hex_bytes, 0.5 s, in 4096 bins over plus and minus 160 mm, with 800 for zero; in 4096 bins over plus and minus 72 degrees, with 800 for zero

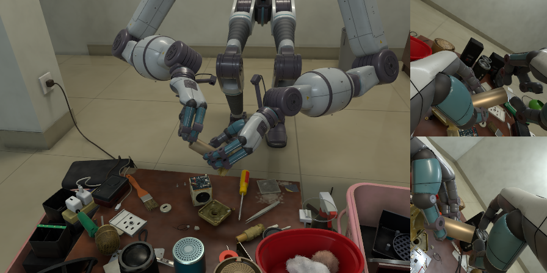R -67 441 687, -22 84 -49, 32 -41 -85, 10, tips 25 36 133, 27 80 135, 9 53 89. L -5 481 693, -90 44 -3, -3 0 100, 24, tips 22 -34 153, 30 -80 154, 7 -77 154. Camera 648, -2 53 85, 100 4 0

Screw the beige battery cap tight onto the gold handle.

59B77B93C8D2888873CDC7FF7AD8077F685B8008008088207FD7FE7FB800800800EB5800800800800800800800800800
